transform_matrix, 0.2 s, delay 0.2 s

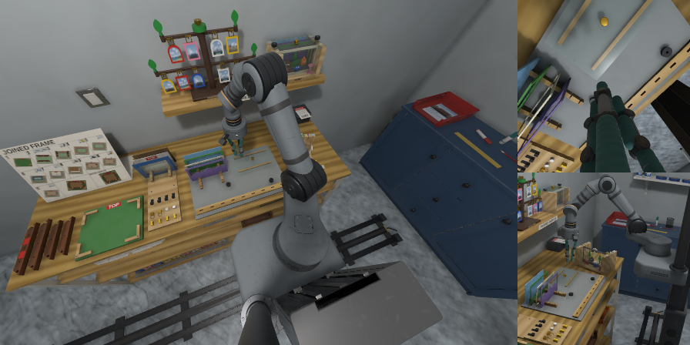R 554 52 192, 0 -1 -100, -13 -99 1, 21. Camera 5 145 864, 51 -18 -84, -34 -94 0
matrix: 0.992 -0.128 -0.003 0.554 -0.128 -0.992 -0.005 0.052 -0.002 0.005 -1.000 0.192; gripper: 0.021

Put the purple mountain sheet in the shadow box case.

matrix: 0.961 0.278 -0.003 0.574 0.278 -0.961 -0.003 0.165 -0.004 0.002 -1.000 0.189
